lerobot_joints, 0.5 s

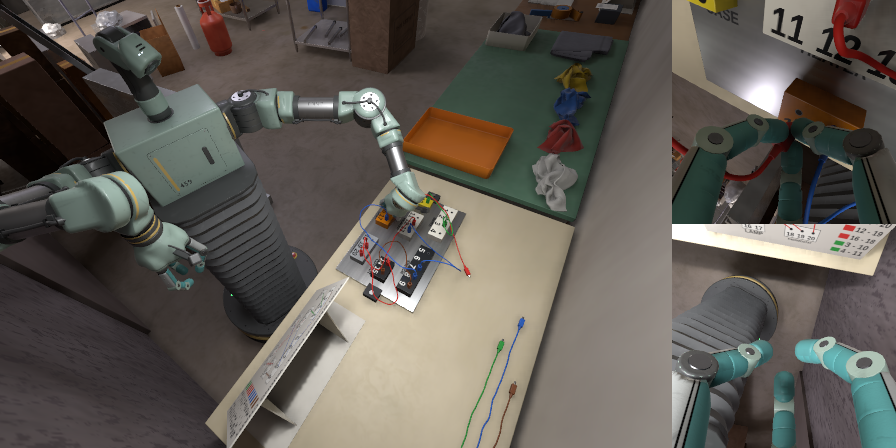R joints 126 30 -104 105 -93 106 -53, 437 -120 400, 0 0 -100, 0 -100 0, 23, tips 0 -19 146, 17 9 147, -17 10 147. L joints 91 56 -125 77 -118 107 -39, 390 512 80, -48 22 -85, 78 -34 -52, 9, tips 0 15 147, 10 1 142, -13 0 144. Torso joints 440. Base. Camera 893 13 947, -53 27 -80, 57 81 -10
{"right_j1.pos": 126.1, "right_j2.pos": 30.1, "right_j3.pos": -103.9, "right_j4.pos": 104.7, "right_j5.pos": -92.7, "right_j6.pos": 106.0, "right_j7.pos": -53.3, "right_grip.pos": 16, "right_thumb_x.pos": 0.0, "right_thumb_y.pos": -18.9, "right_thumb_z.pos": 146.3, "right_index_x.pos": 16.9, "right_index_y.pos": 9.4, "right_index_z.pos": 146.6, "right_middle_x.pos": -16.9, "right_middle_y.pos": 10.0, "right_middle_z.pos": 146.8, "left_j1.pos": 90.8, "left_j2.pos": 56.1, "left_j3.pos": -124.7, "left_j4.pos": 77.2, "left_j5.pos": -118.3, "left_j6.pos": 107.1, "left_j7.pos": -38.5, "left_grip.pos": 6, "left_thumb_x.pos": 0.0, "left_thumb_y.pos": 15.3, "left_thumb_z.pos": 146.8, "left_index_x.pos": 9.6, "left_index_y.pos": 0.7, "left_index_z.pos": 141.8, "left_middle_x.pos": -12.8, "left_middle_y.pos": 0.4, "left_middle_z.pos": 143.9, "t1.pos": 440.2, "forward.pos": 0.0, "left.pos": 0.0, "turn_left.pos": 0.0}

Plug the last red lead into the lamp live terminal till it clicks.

{"right_j1.pos": 126.1, "right_j2.pos": 30.1, "right_j3.pos": -103.9, "right_j4.pos": 104.8, "right_j5.pos": -92.6, "right_j6.pos": 106.0, "right_j7.pos": -53.2, "right_grip.pos": 16, "right_thumb_x.pos": 0.0, "right_thumb_y.pos": -19.0, "right_thumb_z.pos": 146.3, "right_index_x.pos": 17.0, "right_index_y.pos": 9.4, "right_index_z.pos": 146.5, "right_middle_x.pos": -16.6, "right_middle_y.pos": 9.8, "right_middle_z.pos": 146.7, "left_j1.pos": 89.2, "left_j2.pos": 54.4, "left_j3.pos": -125.2, "left_j4.pos": 74.7, "left_j5.pos": -117.9, "left_j6.pos": 107.3, "left_j7.pos": -39.5, "left_grip.pos": 0, "left_thumb_x.pos": 0.0, "left_thumb_y.pos": 15.0, "left_thumb_z.pos": 146.7, "left_index_x.pos": -5.2, "left_index_y.pos": 1.8, "left_index_z.pos": 134.2, "left_middle_x.pos": 4.3, "left_middle_y.pos": 1.3, "left_middle_z.pos": 135.1, "t1.pos": 440.2, "forward.pos": 0.0, "left.pos": 0.0, "turn_left.pos": 0.0}
